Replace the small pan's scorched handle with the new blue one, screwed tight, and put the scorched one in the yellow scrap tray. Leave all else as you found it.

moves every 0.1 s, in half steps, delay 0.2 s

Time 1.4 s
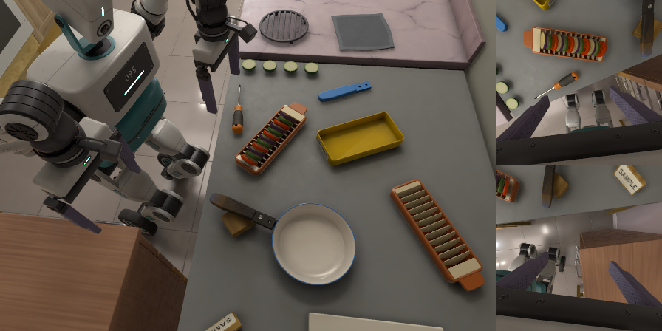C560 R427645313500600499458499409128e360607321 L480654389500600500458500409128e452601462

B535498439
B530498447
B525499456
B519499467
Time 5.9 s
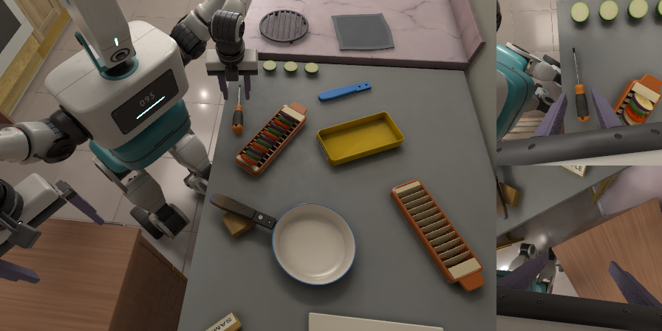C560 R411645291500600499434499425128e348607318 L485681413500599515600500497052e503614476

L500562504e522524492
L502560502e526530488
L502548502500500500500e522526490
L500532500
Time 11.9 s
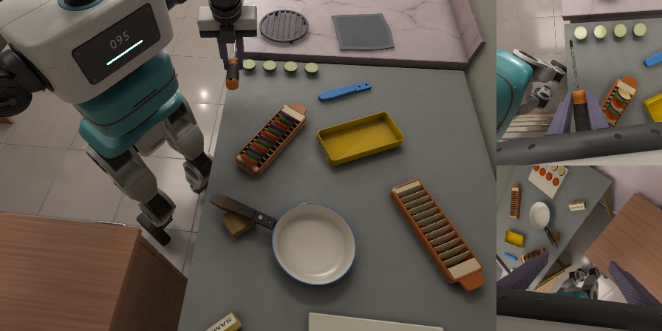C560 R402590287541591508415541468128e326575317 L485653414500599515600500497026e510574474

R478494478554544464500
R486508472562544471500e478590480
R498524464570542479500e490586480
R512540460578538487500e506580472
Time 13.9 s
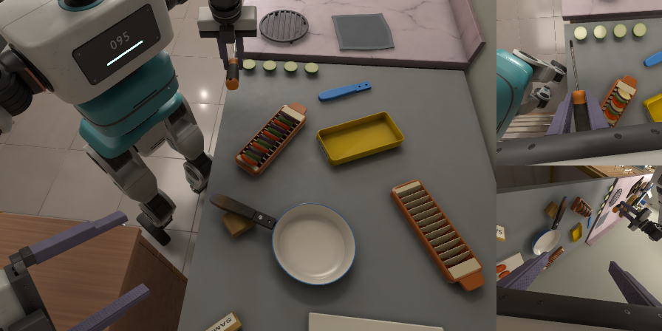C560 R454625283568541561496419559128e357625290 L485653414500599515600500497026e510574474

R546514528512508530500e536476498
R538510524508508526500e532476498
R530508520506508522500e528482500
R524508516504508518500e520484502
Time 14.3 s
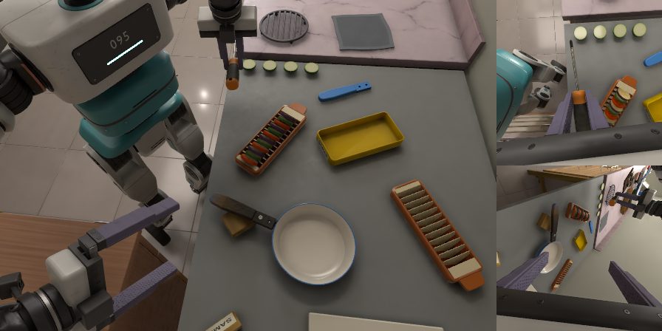C560 R466628291559550563521415548128e367619288 L485653414500599515600500497026e510574474

R518506512502506514500e516482500
R512504508502504510500
R506502506
R502502502
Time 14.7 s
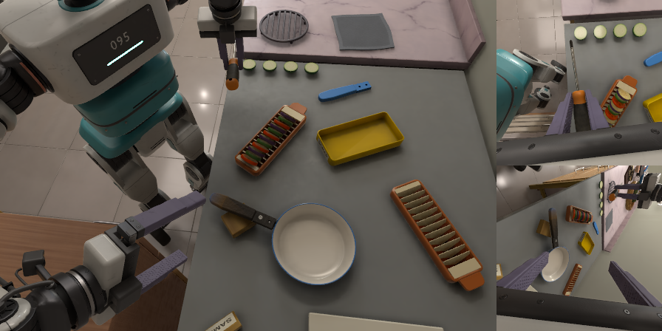C560 R471630294555557562536418544128e373615289 L485653414500599515600500497026e510574474

R500500500500500500500
hold
hold
R500500500500500500465 L500500486498504500500
R500500500500500500460 L502500468496508502500
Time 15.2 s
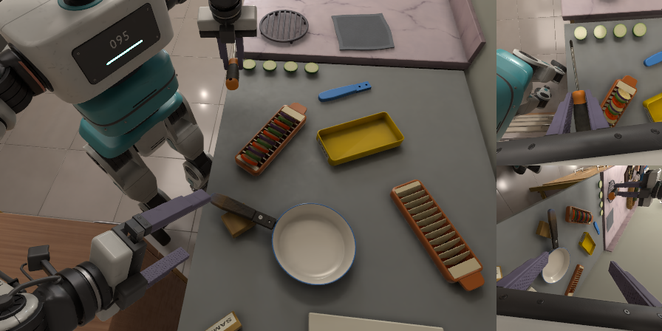C560 R472630295554557561538418543128e373615289 L485653414500599515600500497026e510574474

R500500500500500500460 L505500442492512506500
R500500500500500500460 L507502420488514510500
R498500498500500500460 L507502404486518510500
R498500498500500500460 L507500396484520510500
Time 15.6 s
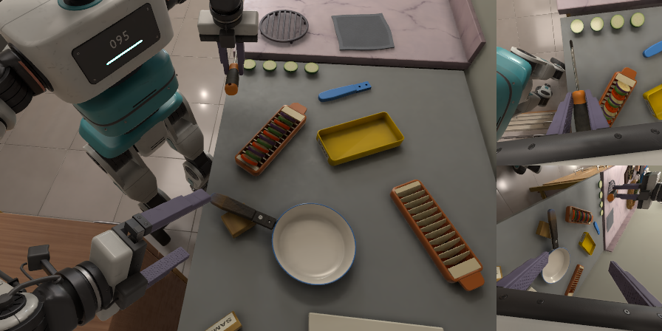C560 R472630295554557561538418543124e373615289 L485653407499599512600502491026e511573469

R500500500500500500470 L507500396484522508500
L507500396482522508500
L507500396482520508500e503514442
L509500396482520508500e501516442
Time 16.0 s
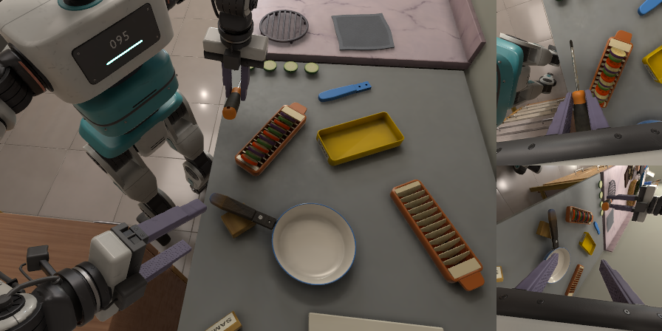C560 R472630295554557561538418543082e373615289 L487653385492600503597508476026e514576455

L509500394480520506500e501520442
L509500394480520506500e499524440
L507500394480520506500
L507500396480520506500
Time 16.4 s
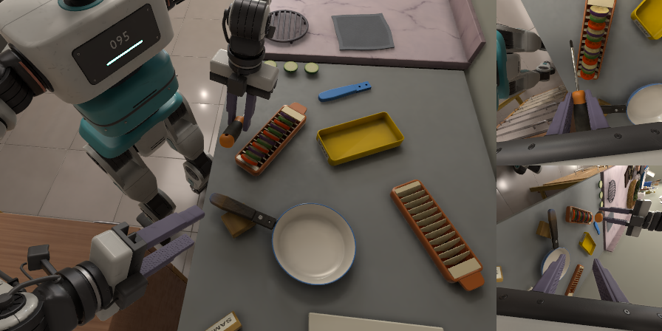C560 R472630295554557561538418543058e373615289 L489653363486599492591509460026e514580441

L509498396480520504500
L509498396480520502500
L507498400480518502500
L507498410482516502500
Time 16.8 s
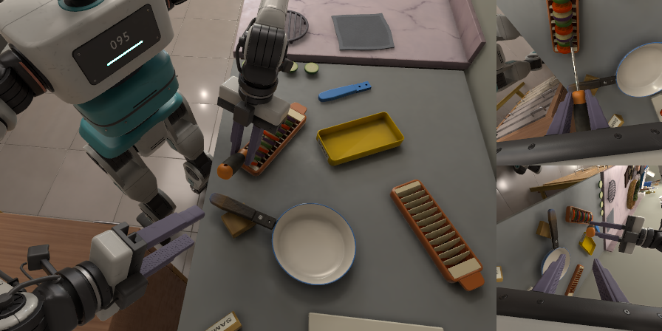C560 R472630295554558561538418543058e373615289 L491653340479596481583507445026e513587427

L507498436486512502500
L504498460490508500500
L502498480
hold
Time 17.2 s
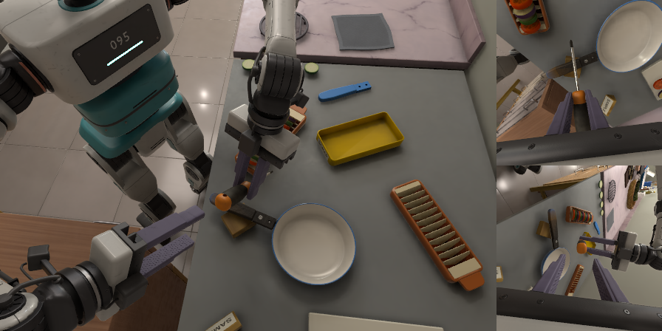C560 R472630295554557561538418543058e373615289 L492654321475593473576501435026e509593415

hold
hold
R508508510
R520520522 L502500502
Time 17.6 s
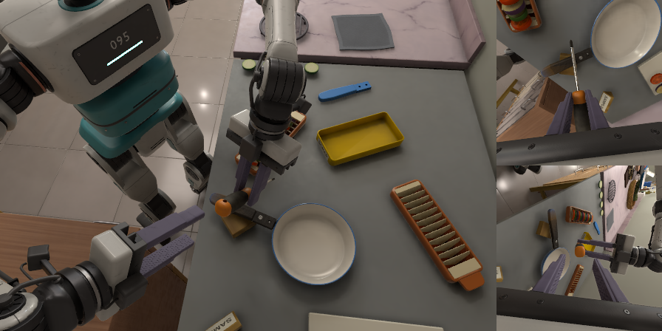C560 R472630295554557561538418543058e373615289 L493653318475592471575499434026e508594413

R534536536 L504502502
R544546548
R546548550
R542544546
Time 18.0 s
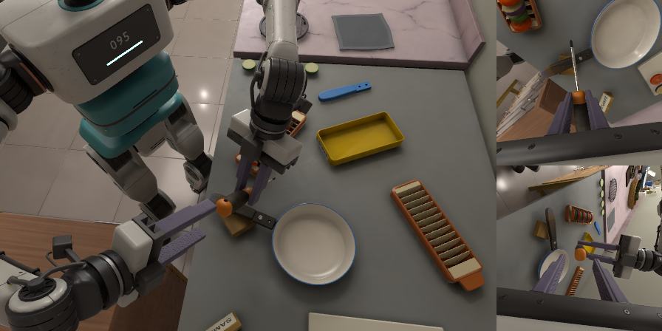C560 R478636301554558561538418543058e374617289 L493654319475592471575499434026e509594413

R536538538
R530532534
R522524526
R514514516
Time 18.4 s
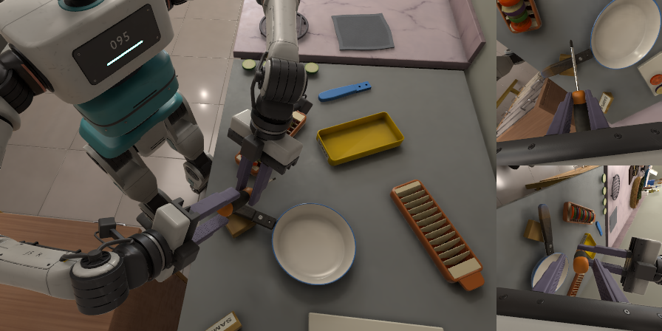C560 R486645311554557562538418543058e379621289 L493654319475592471575499434026e509594413

R508506508
R502502502
hold
R498500498500500500460
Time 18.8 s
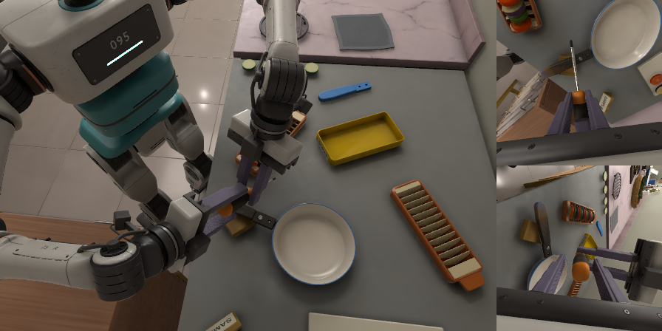C560 R489648314554557561538418543058e381623290 L493654319475592471575499434026e509594413

R500500500500500500460
R500500500500500500460
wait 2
R500498500500500500461
hold
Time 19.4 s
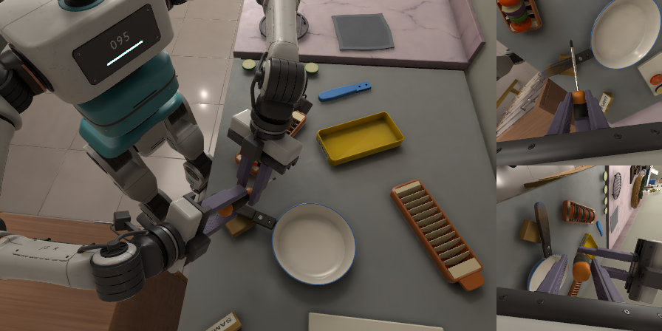C560 R489648314554557561538418543039e381623290 L493654319475592471575499434026e509594413

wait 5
L502498500500500500522
hold
hold
hold
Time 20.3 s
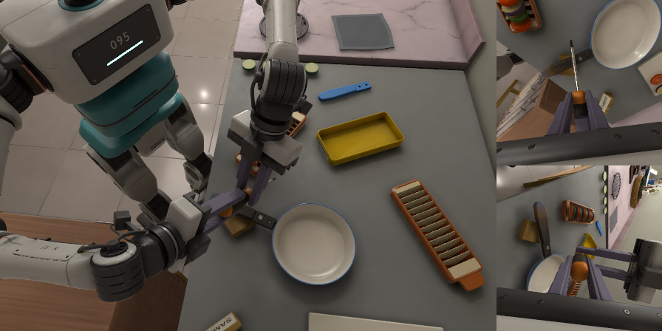C560 R489647314554557562538418543028e381623290 L493654318475592471575500434026e508595413

hold
hold
L502494504
L508484510
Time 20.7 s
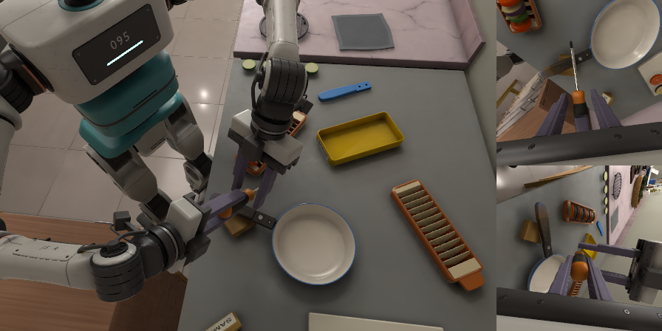C560 R489648314554558561538418543028e381623290 L493654318475592471575499434048e508594413

L516466518
L526446528498502500500
L534444530496506498500
L536462520494510494500
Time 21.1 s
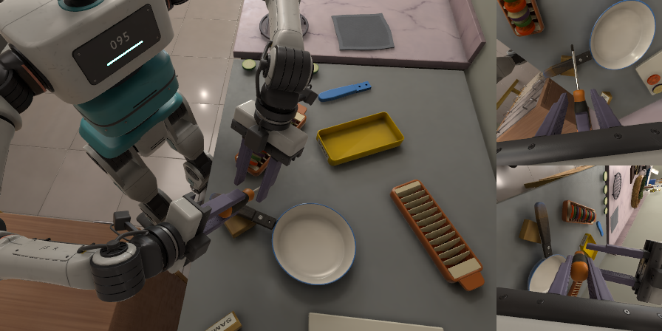C560 R489648314554558561538418543028e381623290 L496648321475592471575499434048e509593415

L536486506492516490500e504492512
L536512492488522486500
R498504498 L534528484486526482500
R496512496500502502500 L534534482486528482500
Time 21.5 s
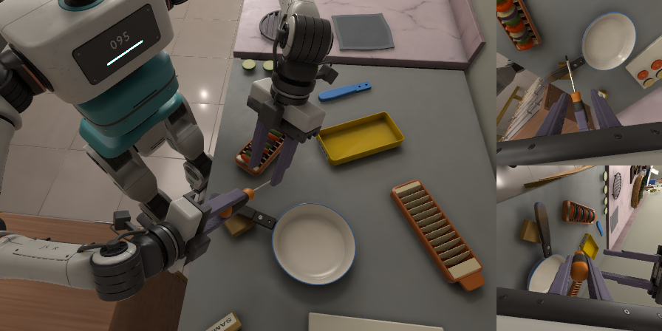C560 R489648314554557561538418543028e381623290 L504642325477592468568491427048e511590420

R498516496496504508500 L534532480486528480500
R502514500492506516500 L534532482486528480500
R510506510490508524500 L534532484486528480500
R518498518486510528500 L536532482486526480500
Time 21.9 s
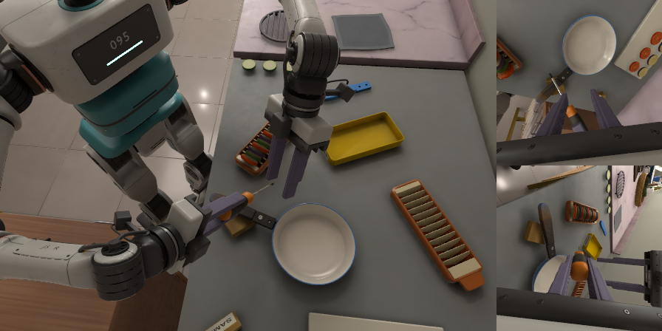C560 R489650313553561559542421544028e380623290 L511649321483591463548474416048e513594420

R522490520484512530500 L536532482488526478500
R522488520484514530500e556438519 L534532482488528478500
R522488522484514530500e558442525 L534532482488528478500
R520488522484514528500e562450529 L534530482488526478500
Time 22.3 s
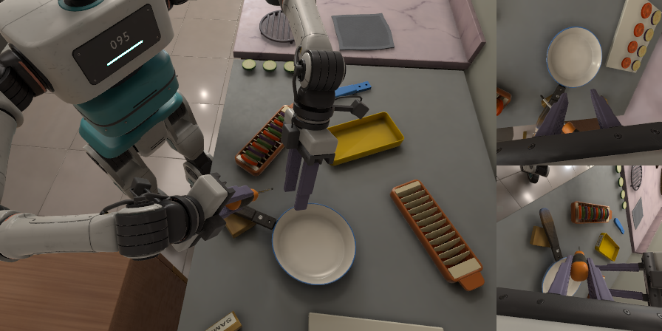C560 R492650317542577547561437548028e389614291 L519656317489590457524460411048e514599420

R520488520482514528500 L534530482488526478500
R520486520482516528500 L534532482490526476500
R522486522480516526500 L534532482490526476500
R522486520480516524500 L534532482490526476500
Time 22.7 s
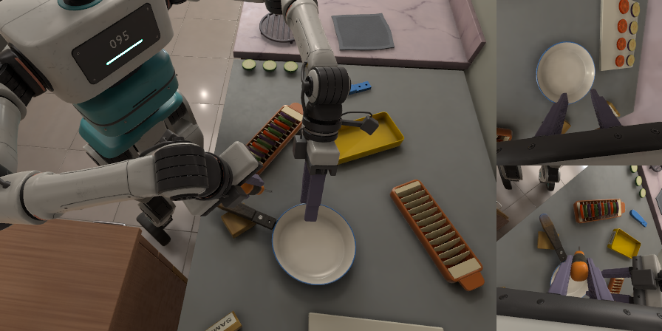C560 R497647322528590532578459547028e402602298 L527663313494587451498451413048e515604420

R520486520480516524500 L534530482490524476500
R520486520478516524500 L534532482492524474500
R520488518478516522500 L530536484492522476500
R516492512482516518500 L526546486494518480500
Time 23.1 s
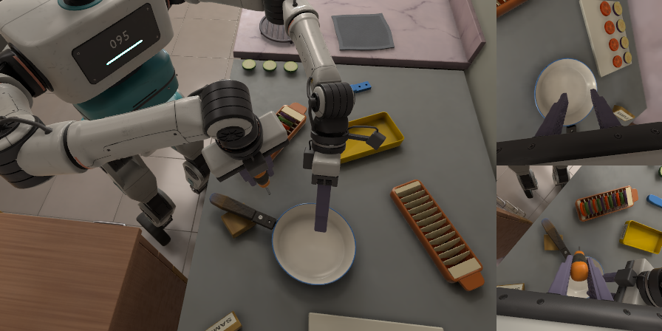C560 R501644326513598515590482541028e417593311 L534670309500584446472448419048e516610419

R508506502486512514500 L518556490496512488500
R498520490490506508500 L508570494498506494500
R492526484496502504500 L502572498
R492522484 L500564500500500498500
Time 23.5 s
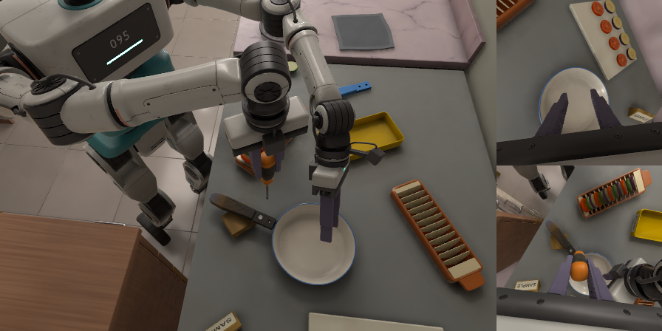C560 R504644328501600501595499532028e429591326 L539681307503582443456450426048e515617417

R494514492 L500550500
R498504498 L502536500
L502522500
L498518502
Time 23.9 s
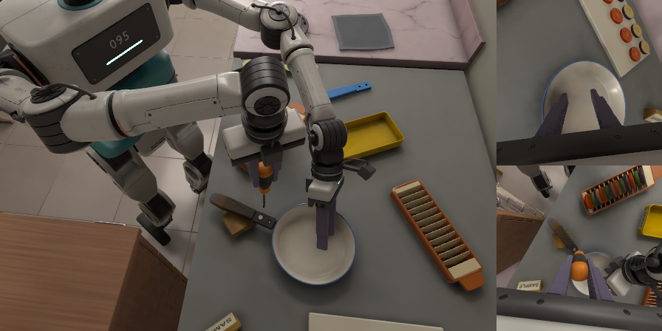C560 R503648325500600500595500532028e429592324 L539694307504582443455450426048e514624416

L498520504
hold
hold
hold
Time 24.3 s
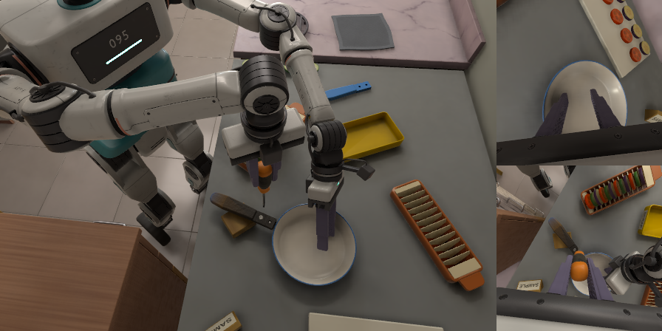C560 R503648326500600500595500532028e429592324 L539694306505581442455450426047e514625415

hold
R504502498
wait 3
R502500494
R500500490
R496502484
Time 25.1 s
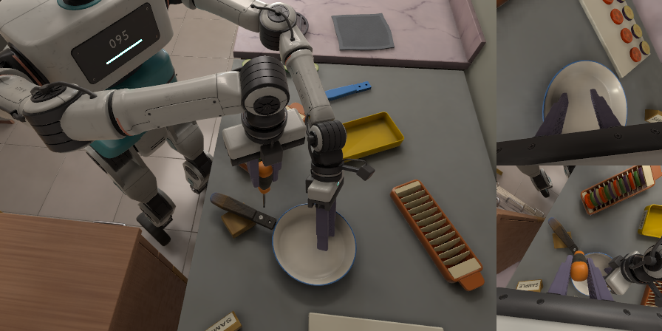C560 R503648325500600500595500532028e429592324 L539694306505581442455450426047e514625415

R494504480
R494506478
R494508482
R496508486
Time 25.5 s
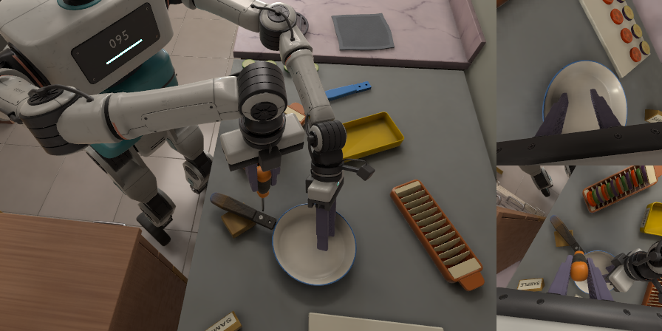C560 R502648322500600500595500532028e428593323 L539694306505581442455450426047e514625415

R500510492
R502512496
R502512498
R502508498
